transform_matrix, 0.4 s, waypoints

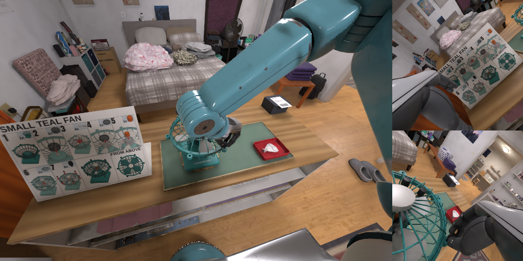R 400 -182 208, 3 -9 -100, 30 -95 9, 4, tips 15 36 124, 24 56 125, 6 53 125. L 300 426 317, 0 0 -100, -100 0 0, 96, tips 15 12 123, 21 -106 124, 4 -106 125. Base. Head -14 46. Camera 160 -20 549, 68 -17 -72, -25 -97 0
right matrix: 0.953 0.301 0.030 0.400 0.303 -0.949 -0.087 -0.182 0.002 0.092 -0.996 0.208; gripper: 0.004; thumb: 0.015 0.036 0.124; index: 0.024 0.056 0.125; middle: 0.006 0.053 0.125
left matrix: 0.000 -1.000 -0.001 0.300 -1.000 0.000 0.000 0.426 0.000 0.001 -1.000 0.317; gripper: 0.096; thumb: 0.015 0.012 0.123; index: 0.021 -0.106 0.124; middle: 0.004 -0.106 0.125
base: 0.000 0.000 0.000
head: -0.250 0.799

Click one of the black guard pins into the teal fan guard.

right matrix: 0.953 0.301 0.030 0.400 0.302 -0.949 -0.087 -0.182 0.002 0.092 -0.996 0.210; gripper: 0.000; thumb: 0.015 0.046 0.121; index: 0.022 0.049 0.123; middle: 0.006 0.050 0.124
left matrix: 0.000 -1.000 0.000 0.300 -1.000 0.000 0.000 0.427 0.000 0.000 -1.000 0.317
